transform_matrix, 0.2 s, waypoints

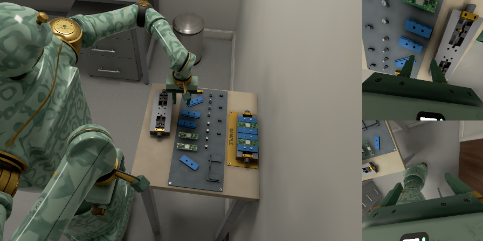R 348 -212 1155, 0 0 -100, 0 -100 0, 110. L 447 252 919, 0 0 -100, -100 -7 0, 41. Base. Camera 525 -419 1804, -6 55 -83, 99 13 1
right matrix: 1.000 -0.001 0.000 0.348 -0.001 -1.000 0.001 -0.212 0.000 -0.001 -1.000 1.155; gripper: 0.110
left matrix: 0.071 -0.997 0.000 0.447 -0.997 -0.071 -0.001 0.252 0.001 0.000 -1.000 0.919; gripper: 0.041
base: 0.000 0.000 0.000

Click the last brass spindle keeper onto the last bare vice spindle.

right matrix: 1.000 -0.001 0.000 0.348 -0.001 -1.000 0.000 -0.212 0.000 0.000 -1.000 1.155
left matrix: 0.072 -0.997 0.005 0.473 -0.997 -0.072 0.002 0.299 -0.002 -0.005 -1.000 0.919
